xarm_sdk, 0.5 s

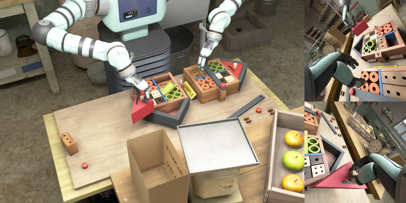R 541 -157 185, -4 0 -100, 86 50 -3, 9, tips 13 27 104, 21 48 105, 6 49 105. L 456 161 179, 0 -1 -100, -63 78 0, 39, tips 13 -13 105, 20 -65 105, 5 -65 105. Base. Camera 1480 -457 1107, -68 25 -69, 38 93 -4
right.set_servo_cartesian([540.6, -157.1, 185.1, -178.1, -0.9, 120.2])
right.set_gripper_position(94)
right.move_thumb(12.8, 26.9, 104.4)
right.move_index(20.6, 47.6, 105.0)
right.move_middle(5.8, 49.1, 104.9)
left.set_servo_cartesian([455.9, 160.9, 179.0, -179.8, -0.4, -141.0])
left.set_gripper_position(415)
left.move_thumb(12.7, -13.0, 104.5)
left.move_index(20.3, -64.7, 105.5)
left.move_middle(5.2, -65.2, 105.2)
base.move(0.0, 0.0, 0.0)

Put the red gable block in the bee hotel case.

right.set_servo_cartesian([546.4, -114.8, 185.2, -177.8, -0.6, 98.4])
right.set_gripper_position(0)
right.move_thumb(13.6, 36.9, 101.6)
right.move_index(19.0, 43.1, 103.0)
right.move_middle(5.2, 45.0, 102.9)
left.set_servo_cartesian([455.9, 161.3, 178.9, -179.8, -0.4, -141.0])
left.set_gripper_position(412)
left.move_thumb(12.4, -12.5, 104.5)
left.move_index(20.3, -64.4, 105.5)
left.move_middle(5.2, -65.3, 105.2)
base.move(0.1, -0.1, 0.0)
